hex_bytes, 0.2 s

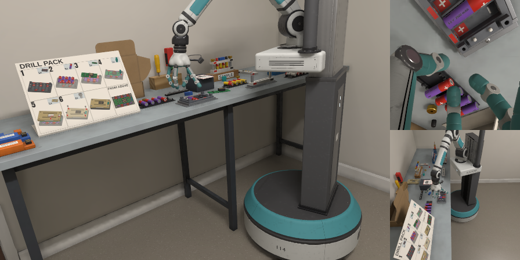R -97 276 1404, -12 99 -1, -81 -10 -58, 34, tips 0 -24 146, 111 -36 131, 15 20 148, -16 19 148, -109 -35 132. Base. Camera 1183, -3 34 94, 100 8 0

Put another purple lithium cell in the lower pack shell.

61A94685984D8327E2CD38008008008008008007F67ED7F18137F87F67F4808800800800800
